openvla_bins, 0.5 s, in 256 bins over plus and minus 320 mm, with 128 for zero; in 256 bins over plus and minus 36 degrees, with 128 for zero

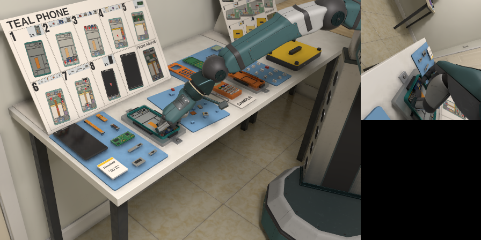R -44 29 1138, -36 56 74, -68 39 -62, 12, tips 17 27 107, 17 65 108, 6 44 67. Base. Camera 1507, 7 -81 -58

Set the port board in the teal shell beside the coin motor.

128 129 128 128 128 128 28 128 128 128 128 129 129 128 128 128 128 128 128
